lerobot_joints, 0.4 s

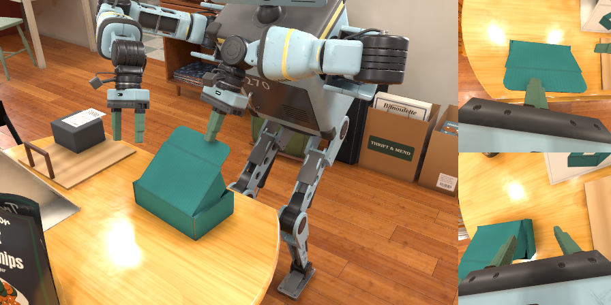R joints 146 37 -108 103 -88 60 67, 592 -127 158, 36 24 -90, 3 -97 -24, 76. L joints 148 31 -100 119 -97 76 78, 506 75 190, 44 -9 -89, -21 -98 0, 0. Torso joints 302. Base. Camera 1184 651 690, -68 -52 -52, -61 80 0
{"right_j1.pos": 145.6, "right_j2.pos": 37.4, "right_j3.pos": -108.3, "right_j4.pos": 103.0, "right_j5.pos": -88.1, "right_j6.pos": 59.6, "right_j7.pos": 67.2, "right_grip.pos": 69, "left_j1.pos": 148.2, "left_j2.pos": 30.9, "left_j3.pos": -100.3, "left_j4.pos": 118.8, "left_j5.pos": -96.9, "left_j6.pos": 75.5, "left_j7.pos": 77.9, "left_grip.pos": 0, "t1.pos": 301.7, "forward.pos": 0.0, "left.pos": 0.0, "turn_left.pos": 0.0}

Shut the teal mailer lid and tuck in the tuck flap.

{"right_j1.pos": 138.7, "right_j2.pos": 23.8, "right_j3.pos": -101.1, "right_j4.pos": 82.0, "right_j5.pos": -72.0, "right_j6.pos": 64.2, "right_j7.pos": 57.9, "right_grip.pos": 90, "left_j1.pos": 148.2, "left_j2.pos": 30.9, "left_j3.pos": -100.3, "left_j4.pos": 118.8, "left_j5.pos": -96.9, "left_j6.pos": 75.5, "left_j7.pos": 77.8, "left_grip.pos": 0, "t1.pos": 301.7, "forward.pos": 0.1, "left.pos": 0.0, "turn_left.pos": 0.0}
